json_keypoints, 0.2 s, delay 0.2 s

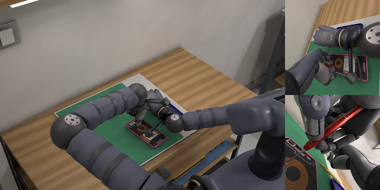R 681 37 835, 77 -5 -64, 62 31 72, 0, tips 35 65 102, 21 42 64, 5 40 64, -10 38 59, -22 38 55. L 553 111 844, -14 15 -98, -86 48 20, 0, tips 18 -36 106, 19 -57 107, 6 -45 63, -10 -43 56, -22 -42 51. Base. Camera -283 470 1796, 69 -31 -66, -39 -92 2
{"right": {"points": [588.3, 42.1, 911.6, 674.5, 33.5, 828.0, 686.9, 39.6, 842.5], "thumb": [34.8, 65.1, 101.9], "index": [20.7, 41.7, 63.9], "middle": [5.4, 40.0, 64.2], "ring": [-9.9, 38.0, 59.0], "little": [-22.1, 37.8, 54.8]}, "left": {"points": [570.0, 93.3, 961.2, 544.5, 115.9, 845.7, 561.7, 106.4, 841.8], "thumb": [17.7, -36.1, 106.4], "index": [18.5, -56.8, 107.4], "middle": [5.9, -45.4, 63.3], "ring": [-9.8, -43.1, 56.0], "little": [-21.9, -41.6, 50.7]}, "base": [0.0, 0.0, 0.000]}

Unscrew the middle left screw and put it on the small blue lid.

{"right": {"points": [588.7, 42.1, 911.4, 675.0, 33.5, 827.8, 687.3, 39.6, 842.2], "thumb": [34.3, 65.5, 101.7], "index": [20.6, 41.7, 64.5], "middle": [5.4, 39.7, 64.3], "ring": [-9.9, 38.0, 58.9], "little": [-21.8, 37.4, 55.0]}, "left": {"points": [571.3, 95.2, 958.0, 543.8, 115.7, 842.5, 561.8, 107.8, 838.6], "thumb": [18.0, -44.3, 101.9], "index": [19.4, -51.3, 104.8], "middle": [6.0, -45.3, 63.1], "ring": [-10.0, -42.5, 55.7], "little": [-21.6, -41.7, 50.6]}}
